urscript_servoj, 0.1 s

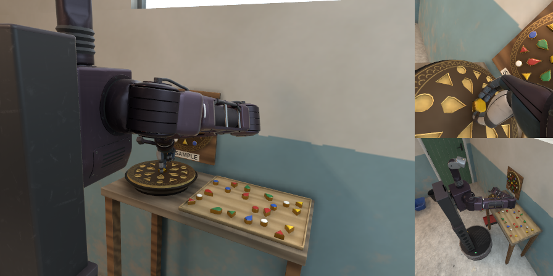R joints 82 27 -104 119 37 -70 82, 446 24 60, 0 0 -100, 92 39 0, 27, tips 13 20 104, 20 58 105, 6 59 105, -9 36 47, -18 35 43. Torso joints 676. Base. Camera -351 -411 422, 92 31 -25, 33 -94 7
servoj([1.4265, 0.4780, -1.8161, 2.0796, 0.6486, -1.2132, 1.4328])
rq_move(171)
set_thumb([0.013, 0.020, 0.104])
set_index([0.020, 0.058, 0.105])
set_middle([0.006, 0.059, 0.105])
set_ring([-0.009, 0.036, 0.047])
set_little([-0.018, 0.035, 0.043])
set_torso([0.676])
set_base([0.000, 0.000, 0.0000])

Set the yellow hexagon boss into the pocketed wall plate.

servoj([1.4574, 0.4993, -1.7969, 2.1069, 0.6912, -1.2285, 1.4195])
rq_move(134)
set_thumb([0.012, 0.014, 0.104])
set_index([0.020, 0.066, 0.105])
set_middle([0.006, 0.064, 0.105])
set_ring([-0.008, 0.033, 0.050])
set_little([-0.018, 0.034, 0.046])
